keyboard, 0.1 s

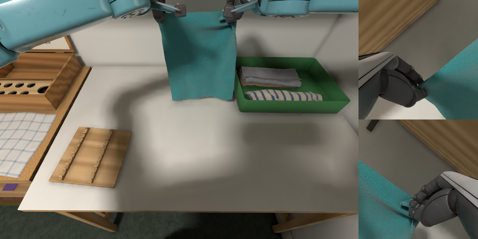R 139 197 513, -11 85 51, -1 -52 86, 0, tips 16 42 123, 23 56 125, 4 56 125. L -50 197 514, 11 85 51, 0 51 -86, 0, tips 16 -42 123, 21 -59 125, 4 -54 123. Base. Head 0 52. Camera 521, 0 78 62, 100 0 0

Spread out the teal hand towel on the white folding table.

R> r1 w4 i1 q1 L> r1 w4 i1
